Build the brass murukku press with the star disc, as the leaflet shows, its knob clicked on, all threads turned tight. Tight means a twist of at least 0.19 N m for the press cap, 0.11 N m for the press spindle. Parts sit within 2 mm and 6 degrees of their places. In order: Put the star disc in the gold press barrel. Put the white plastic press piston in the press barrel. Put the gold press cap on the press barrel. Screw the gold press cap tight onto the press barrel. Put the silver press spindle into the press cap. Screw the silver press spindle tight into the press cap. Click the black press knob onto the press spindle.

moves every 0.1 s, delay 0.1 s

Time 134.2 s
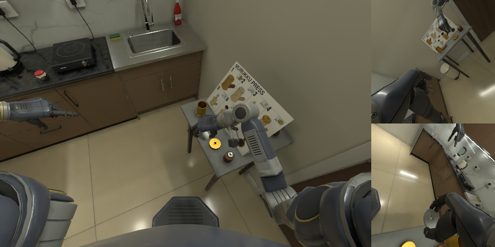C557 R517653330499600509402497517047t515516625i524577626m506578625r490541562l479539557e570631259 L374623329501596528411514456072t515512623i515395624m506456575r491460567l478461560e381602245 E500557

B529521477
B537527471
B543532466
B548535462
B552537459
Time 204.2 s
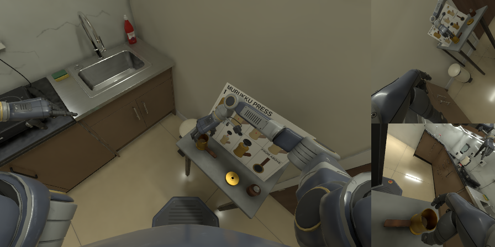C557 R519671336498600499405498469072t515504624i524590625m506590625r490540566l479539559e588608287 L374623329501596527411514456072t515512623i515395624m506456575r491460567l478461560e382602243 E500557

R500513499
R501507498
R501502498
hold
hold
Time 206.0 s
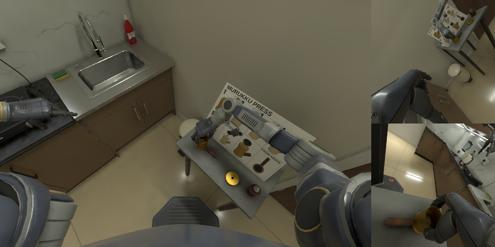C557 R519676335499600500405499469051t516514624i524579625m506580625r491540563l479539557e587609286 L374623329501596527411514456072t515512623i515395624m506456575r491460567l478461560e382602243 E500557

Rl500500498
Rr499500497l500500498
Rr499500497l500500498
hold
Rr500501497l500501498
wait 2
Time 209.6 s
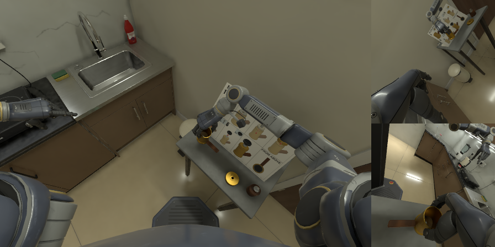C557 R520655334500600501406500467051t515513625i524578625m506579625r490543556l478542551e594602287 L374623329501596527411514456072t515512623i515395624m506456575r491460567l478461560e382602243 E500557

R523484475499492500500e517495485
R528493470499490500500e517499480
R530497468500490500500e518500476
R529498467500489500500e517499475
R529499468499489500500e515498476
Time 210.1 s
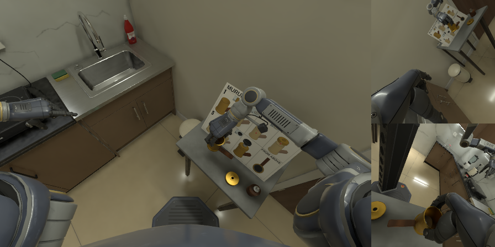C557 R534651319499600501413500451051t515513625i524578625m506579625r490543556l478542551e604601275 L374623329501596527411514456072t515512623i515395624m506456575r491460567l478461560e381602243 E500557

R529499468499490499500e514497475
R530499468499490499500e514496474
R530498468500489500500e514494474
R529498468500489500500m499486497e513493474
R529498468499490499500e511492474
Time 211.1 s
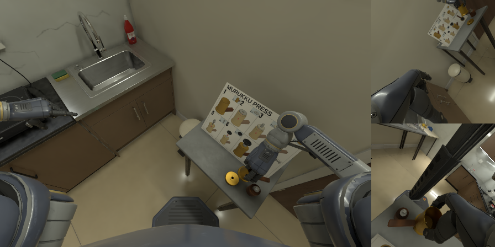C557 R566651285499600501439500421051t515513625i524578625m505579625r490543556l478542551e618591244 L374623329501596527411514456072t515512623i515395624m506456575r491460567l478461560e381602244 E500557

R525499472499491500500e511469483
R517501481500494500500e507478489
R510503489500497499500t501530493
R504502495
hold
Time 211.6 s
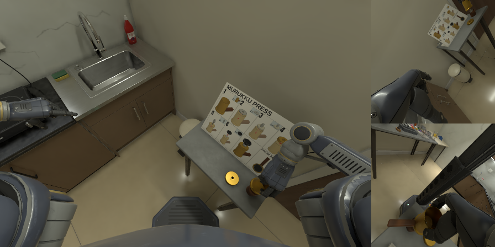C557 R574652276500600500447500415050t515514624i524578625m505579625r490543556l478542551e621582238 L374623329501596527411514456072t515512623i515395624m506456575r491460567l478461560e381602244 E500557

hold
hold
hold
R500498499500499500500
hold
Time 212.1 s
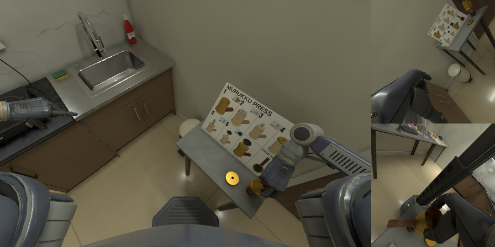C557 R574652276500600500447500415050t515514624i524578625m505579625r490543556l478542551e621582238 L374623329501596527411514456072t515512623i515395624m506456575r491460567l478461560e381602244 E500557

hold
hold
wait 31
Rm501487498
hold
hold
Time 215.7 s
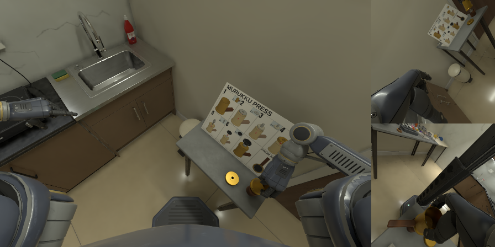C557 R574652276500600500447500415051t514514624i524578625m506580625r490543556l478542551e621582238 L374623329501596527411514456072t515512623i515395624m506456575r491460567l478461560e381602244 E500557

hold
hold
hold
hold
hold
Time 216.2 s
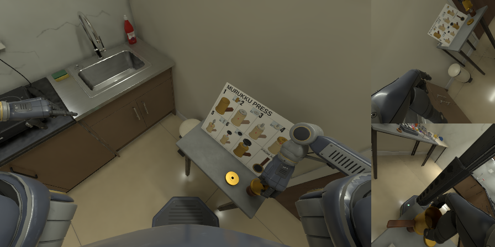C557 R574652276500600500447500415051t514514624i524578625m506580626r490543556l478542551e621582238 L374623329501596527411514456072t515512623i515395624m506456575r491460567l478461560e381602244 E500557

hold
hold
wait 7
Rt504530493m500486497
hold
hold
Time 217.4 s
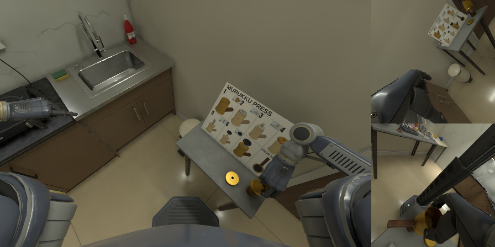C557 R574652276500600500447500415051t515514624i524578625m506580626r490543556l478542551e621582238 L374623329501596527411514456072t515512623i515395624m506456575r491460567l478461560e381602244 E500557

hold
R502503498
R504507497
R503508497
R501508498
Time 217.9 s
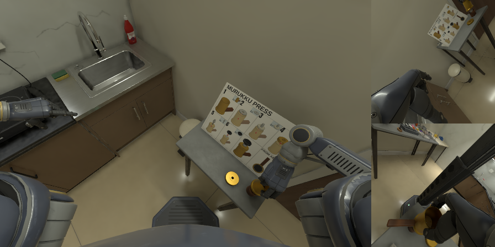C557 R575655276500600500447500415051t516514624i524579625m506579626r490543556l478542551e620583237 L374623329501596527411514456072t515512623i515395624m506456575r491460567l478461560e381602244 E500557

R500508498
R500508499
R500508499
R500507499
R500503499
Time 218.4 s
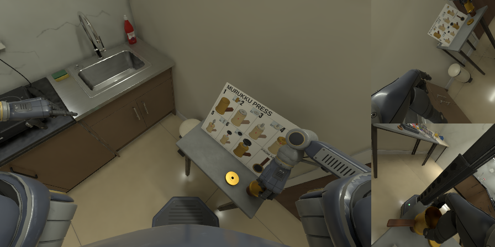C557 R575661276499600500447500415051t516514624i524579625m506579626r490543556l478542551e619585238 L374623329501596527411514456072t515512623i515395624m506456575r491460567l478461560e381602244 E500557

R500500499
hold
hold
hold
hold
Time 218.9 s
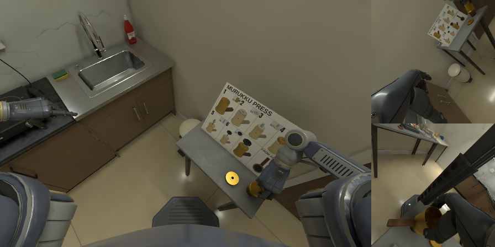C557 R575661276500600500447500415051t516514624i524579625m506579626r490543556l478542551e619586238 L374623329501596527411514456072t515512623i515395624m506456575r491460567l478461560e381602244 E500557

hold
hold
Rt501530493
hold
hold
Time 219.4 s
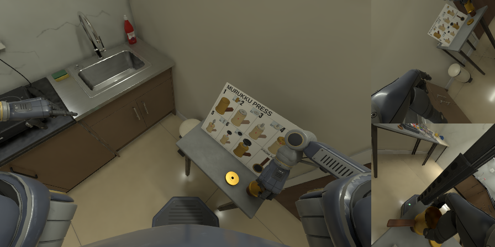C557 R575661276500600500447500415051t515514624i524578625m506580626r490543556l478542551e619586238 L374623329501596527411514456072t515512623i515395624m506456575r491460567l478461560e381602244 E500557

R499498499
hold
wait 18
Rt503530493
hold
hold
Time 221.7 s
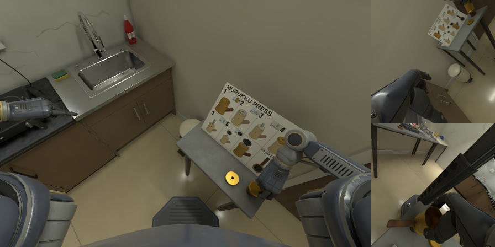C557 R575661276500600500447500415051t515514624i524578625m506580626r490543556l478542551e619586238 L374623329501596527411514456072t515512623i515395624m506456575r491460567l478461560e381602244 E500557

hold
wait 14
R501494498
R501490498
R500488499
R500488499
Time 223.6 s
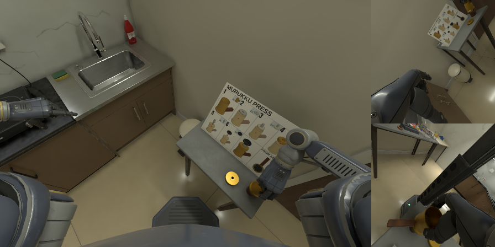C557 R575658276500600500447500415051t515514624i524578625m506579626r490543556l478542551e620584237 L374623329501596527411514456072t515512623i515395624m506456575r491460567l478461560e381602244 E500557

R500488499
R500488499
R501488499
R501489498
R500492499
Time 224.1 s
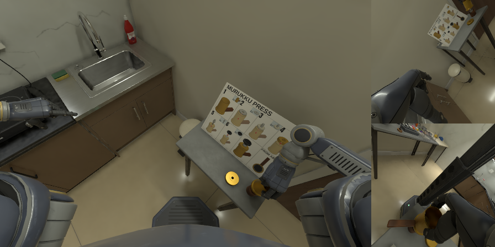C557 R575653275500600500447500415051t515514624i524578625m506579626r490543556l478542551e620582236 L374623329501596527411514456072t515512623i515395624m506456575r491460567l478461560e381602244 E500557

R500496499
hold
hold
hold
hold
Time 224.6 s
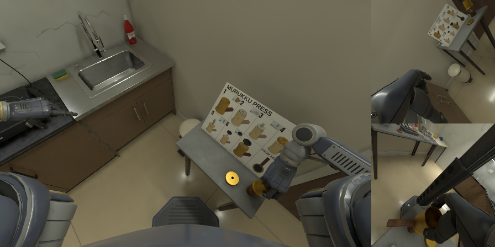C557 R575652275500600500447500415051t515514624i524578625m506579626r490543556l478542551e620582236 L374623329501596527411514456072t515512623i515395624m506456575r491460567l478461560e381602244 E500557

hold
hold
hold
hold
hold
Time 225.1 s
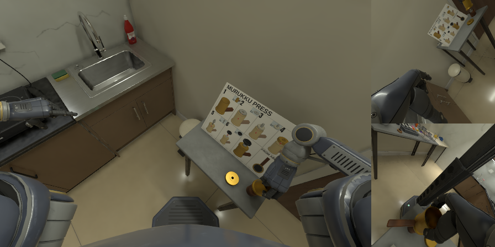C557 R575652275500600500447500415051t515514624i524578625m506579626r490543556l478542551e621582236 L374623329501596527411514456072t515512623i515395624m506456575r491460567l478461560e381602244 E500557

hold
hold
hold
hold
hold
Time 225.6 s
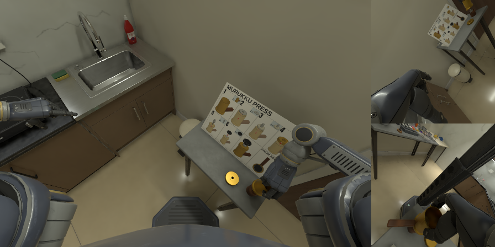C557 R575652275500600500447500415051t515514624i524578625m506579626r490543556l478542551e621582236 L374623329501596527411514456072t515512623i515395624m506456575r491460567l478461560e381602244 E500557

hold
hold
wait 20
R499498500500501500500
R493498507500503500500e500502509
R485498514500505499500e500505517
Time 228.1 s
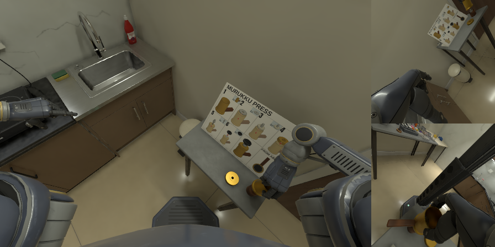C557 R574652277499600500446499416051t516514624i524579625m506579626r490543556l478542551e620582238 L374623329501596528411514456072t515512623i515395624m506456575r491460567l478461560e381602244 E500557

R479498521500507499500e498510523
R475498526500509500500e496513526
R473498527501510500500e495512527
R473498527501510500500e494511527
R473498526500509500500e492511528
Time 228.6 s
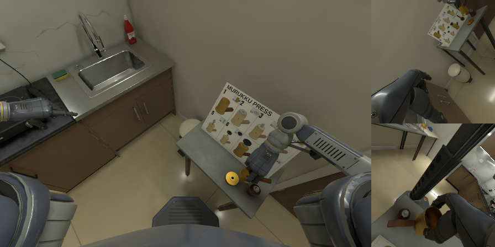C557 R561652290500600500433500426051t515514624i524578625m506579626r490543556l478542551e618589252 L374623329501596527411514456072t515512623i515395624m506456575r491460567l478461560e381602244 E500557

R474498526500509500500e491509528
R474498527501510500500e491508527
R473498527501510500500e490508526
R473498527501510500500e488507526
R474498527501510500500e488505526
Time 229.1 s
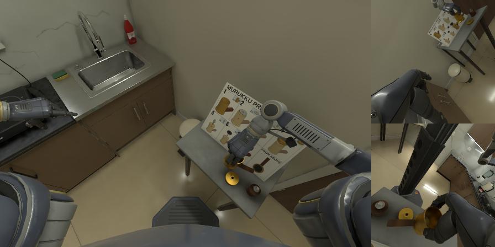C557 R546652306500600500420500439051t515514624i524578625m506579626r490543556l478542551e612594266 L374623329501596527411514456072t515512623i515395624m506456575r491460567l478461560e381602243 E500557

R474498526501509500500e487505526
R473497526500509500500e486504526
R474497527500510500500e485502525
R474498527501510500500e484502524
R474499527501509500500e483501524
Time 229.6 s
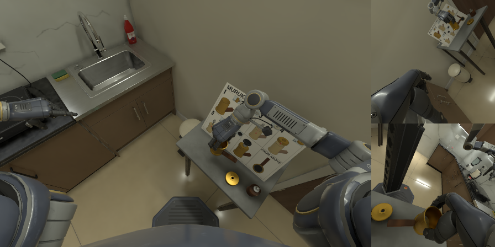C557 R531652321500600500411500455051t515514624i524578625m506579626r490543556l478542551e605596280 L374623329501596527411514456072t515512623i515395624m506456575r491460567l478461560e381602243 E500557

R474500526501509500500e483501523
R478505523501508500500e483503519
R482511519501507500500e484505514
R488516512500505500500e487506509
R493520507500503500500e489508505
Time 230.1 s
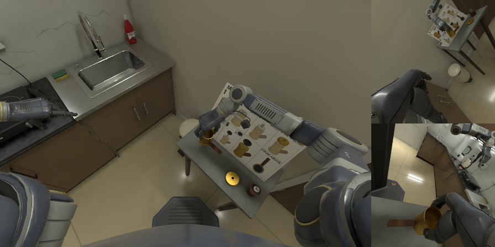C557 R520657332500600500405500468051t515514624i524579625m506579626r490543556l478542551e596598289 L374623329501596527411514456072t515512623i515395624m506456575r491460567l478461560e382602243 E500557

R497522503e491509501
R499523500e493509499
R501524499501500500500e494509498
R501523498e494509498
R501516499e494506499
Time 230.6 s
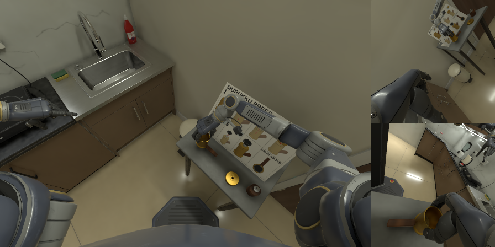C557 R519671334500600500405500469051t515514624i524578625m506579626r490543556l478542551e592603288 L374623329501596527411514456072t515512623i515395624m506456575r491460567l478461560e382602243 E500557

R501509499e496503500
R501505500e497501501
R500504500e496501502
R499502502e496500503
R499500503e496500504
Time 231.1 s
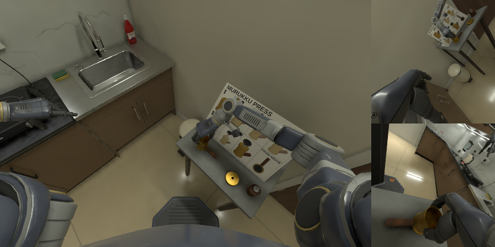C557 R519676334500600500405500469051t515514624i524579625m506580626r490543556l478542551e590605289 L374623329501596527411514456072t515512623i515395624m506456575r491460567l478461560e382602243 E500557

Re498499503
R500500500t501523496i499488498m499489497
Rt500508499i500496499m500496499
Rt500499500i500501500m500501500
Rt500498500i500503500m501503500
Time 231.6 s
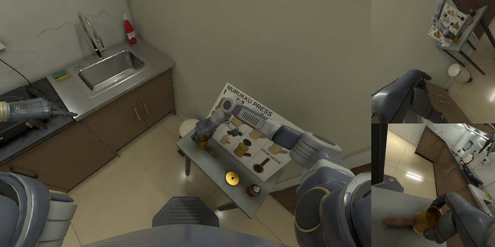C557 R518676335500600500405500469053t515512624i524579625m506580626r490543556l478542551e589605290 L374623329501596527411514456072t515512623i515395624m506456575r491460567l478461560e382602243 E500557

Rt500497500i500504500m500504500
Rt500497500i500504500m500504500
R501499499t500490500i500510500m500510500r500498504l501498503
Rt500492500i500508500m500507500l501497505
Rt500495500r500498507l500499503
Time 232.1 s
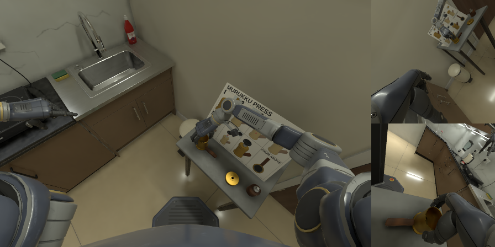C557 R518676335500600500405500469071t515503625i524589625m506590626r490541559l478540553e589605290 L374623329501596527411514456072t515512623i515395624m506456575r491460567l478461560e382602243 E500557

Rr500500504l500499505
Rt500501500i499500500r500500502
Rr500500502l501499504
hold
Rr500500502
Rr500500502l500500501
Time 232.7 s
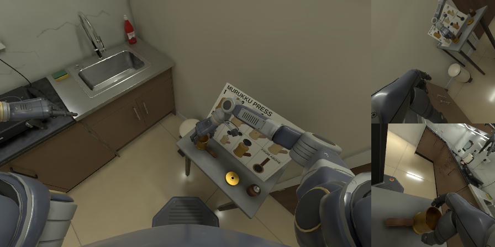C557 R518676335500600500405500469073t515503625i523590625m506590626r490541565l479539559e589605290 L374623329501596527411514456072t515512623i515395624m506456575r491460567l478461560e382602243 E500557

hold
Rr500499501
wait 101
Li502500500m500500505
Li504500501m499496523
Li507499500m499473543
Li507500500m500449544
Lm501442527
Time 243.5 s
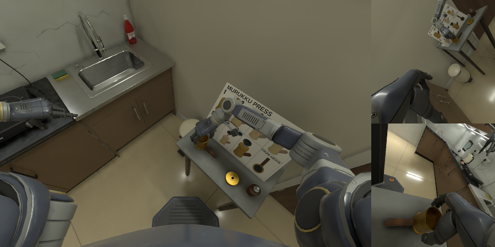C557 R518676335500600500405500469073t515503625i523590625m506590626r490540566l479539560e589605290 L374623329501596527411514456082t515512623i522397625m505434617r491460567l478461560e382602243 E500557

Lm501468509
Lm501482500
hold
R501497499 Lt500495501i500502499m500504499
R501488499 Lt500489502i500509500m500511500
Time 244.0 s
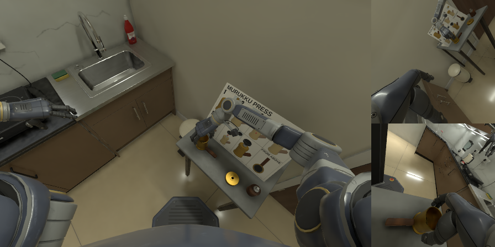C557 R518675335500600500405500469073t515503625i523590625m506590626r490540566l479539560e589605290 L374623329501596527411514456096t515511623i524398626m506396625r491460567l478461560e382602243 E500557

R503479497t500498500i500502500m500502500 Lt500486501m500512500
R508476490500499501500 Lt500487500i500511500m500512500
R514478481500498501500e519492489 Lt500490500i500511500m500512500
R523486469500496500500e525494478 Lt500489500i500511500m500512500
R530492460500495500500e527498468 Lt500487500i500510500m500512500
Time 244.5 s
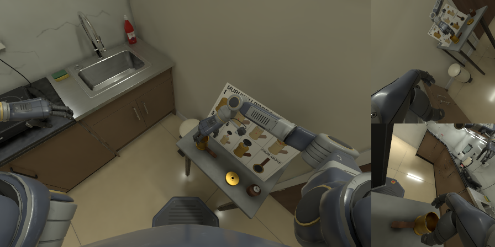C557 R524665327500600501406500466076t515501625i523592625m506592626r490540566l479539560e598601283 L374623329501596527411514456061t515493625i523416626m506417625r491460567l478461560e382602243 E500557

R533495456499494500500e526499462 Li500511500m500512500
R533496456499494500500e524497461 Lt500490500i500512500m500512500
R532496456500494500500e522495459 Lt500491500i500506500m500505500
R533496456500494500500e520492458 Lt500496500i500503500
R533495456499494500500 Lt501488497i500508498m500508497r500500498l501500499
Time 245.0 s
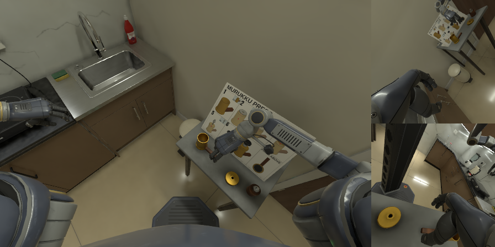C557 R541662304499600501410500456076t515501625i523592625m506592626r490540566l479539560e611599261 L374623329501596527411514456034t515478625i523429626m506429626r491460567l478461560e381602244 E500557

R530496459499495500500 Lt500497500i500503500m500502500r499500500l501500500
R524497468499496499500 Lt501487497i499507498m500506498r500500499l500500499
R517498478499497499500 Lt502475491i498513496m500511496r500500497l500500498
R509499489 Lt499503501i500498501m500498501r500500501l500500501
Li501494502r500500501l500500501
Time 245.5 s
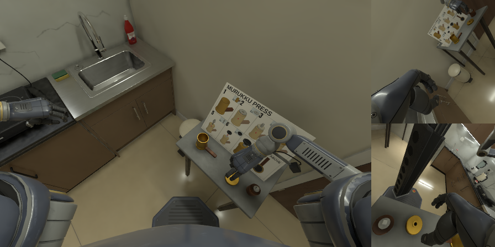C557 R552661290500600500413500450076t515501625i523592625m506592626r490540566l479539560e616595245 L374623329501596528411514456002t517457619i522441623m506440622r490460564l479461558e381602244 E500557

hold
hold
hold
hold
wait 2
L500499498
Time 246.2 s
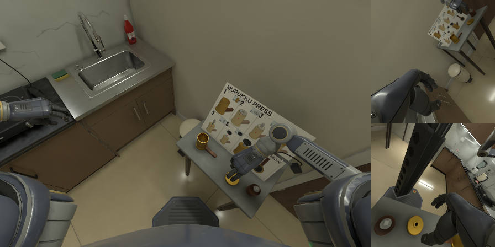C557 R552661290500600500413500450076t515501625i523592625m506592626r490540566l479539560e616595245 L374623329501596527411514456028t515475625i523432626m506432625r490460566l478461560e381602244 E500557

hold
hold
hold
B500501498
B501502491
B502504483
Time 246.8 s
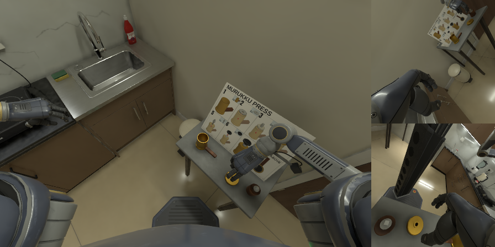C557 R552661290500600500413500450076t515501625i523592625m506592626r490540566l479539560e616595246 L374623329501596528411514456028t515475625i523432626m506432625r490460566l478461560e381602244 E500557

B504505474
B505507466
B506509457
B506511450
B507512444
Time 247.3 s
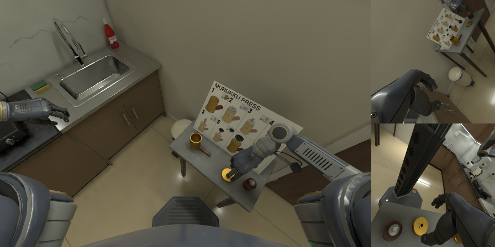C557 R552661290500600500413500450076t515501625i523592625m506592626r490540566l479539560e616595245 L374623329501596527411514456028t515475625i523432626m506432625r490460566l478461560e381602244 E500557

B508513438
B510514432
B510515428
B511516424
B511516421
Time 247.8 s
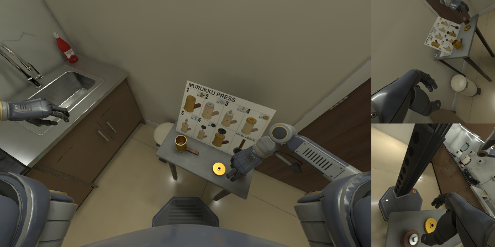C557 R552661290500600500413500450076t515501625i523592625m506592626r490540566l479539560e616595246 L374623329501596527411514456028t515475625i523432626m506432625r490460566l478461560e381602244 E500557

B511517419
B511517419
B511517419
B511517420
B511516421
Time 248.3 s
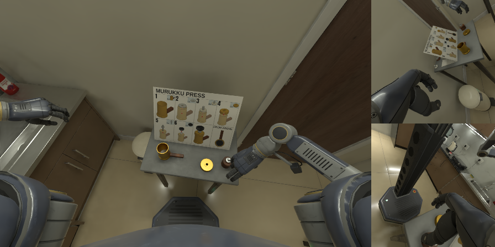C557 R552661290500600500413500450076t515501625i523592625m506592626r490540566l479539560e616595245 L374623329501596527411514456028t515475625i523432626m506432625r490460566l478461560e381602244 E500557

B511516424
B510515428
B509514432
B509513438
B508512444
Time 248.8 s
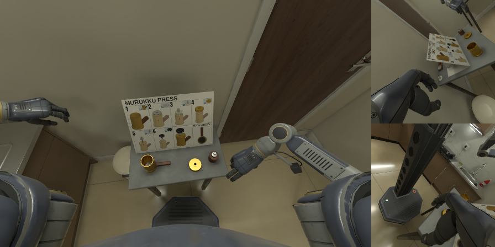C557 R552661290500600500413500450076t515501625i523592625m506592626r490540566l479539560e616595245 L374623329501596527411514456028t515475625i523432626m506432625r490460566l478461560e381602244 E500557

B506510451
B505509458
B505507466
B504506474
B502504482
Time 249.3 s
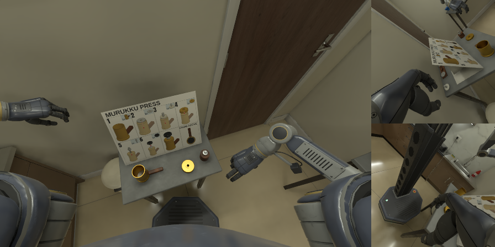C557 R552661290500600500413500450076t515501625i523592625m506592626r490540566l479539560e616595245 L374623329501596527411514456028t515475625i523432626m506432625r490460566l478461560e381602244 E500557

B501502491
hold
hold
hold
hold
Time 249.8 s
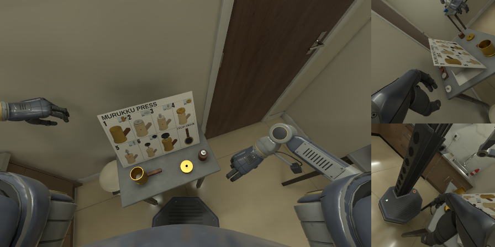C557 R552661290500600500413500450076t515501625i523592625m506592626r490540566l479539560e616595245 L374623329501596528411514456028t515475625i523432626m506432625r490460566l478461560e381602244 E500557

hold
L504508506500499500500
L509517513501498500500
L514527521501497501500
L518534528501496501500
L520537531501496501500
